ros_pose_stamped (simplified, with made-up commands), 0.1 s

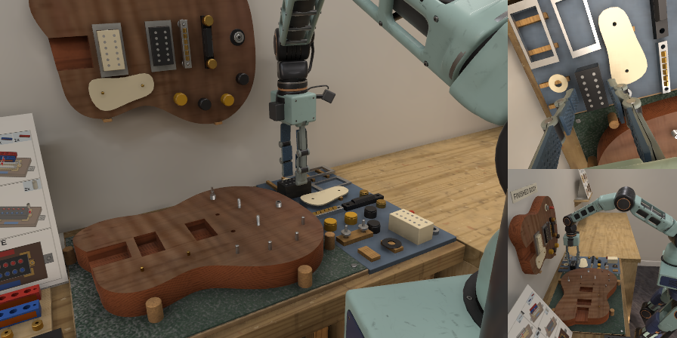R 640 91 68, 0 0 -100, -95 -32 0, 49. Base. Camera -209 281 412, 93 -11 -36, -13 -99 -5
pose: {position: {x: 0.6402, y: 0.0911, z: 0.0681}, orientation: {x: 0.811, y: -0.585, z: 0.001, w: 0.001}}
gripper: {position: 0.0485}
base: {forward: 0.0000, left: 0.0000, turn_left: 0.000}

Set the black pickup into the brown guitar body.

pose: {position: {x: 0.6400, y: 0.0908, z: 0.0566}, orientation: {x: 0.811, y: -0.584, z: 0.002, w: 0.001}}
base: {forward: -0.0001, left: -0.0001, turn_left: 0.000}
